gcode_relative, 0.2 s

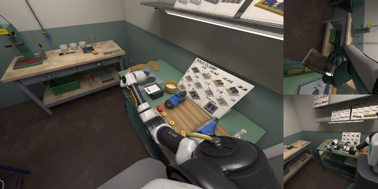R 663 -263 120, 47 -37 -80, 53 84 -7, 45, tips 16 14 125, 25 73 126, 7 74 125, -10 43 56, -22 42 51. Base. Head -30 45. Camera 67 -44 670, 61 -35 -71, -50 -87 0

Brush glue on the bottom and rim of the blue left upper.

G91 G1 X4.1 Y12.4 Z-5.9 A0.5 B0.0 C1.7 S30.2
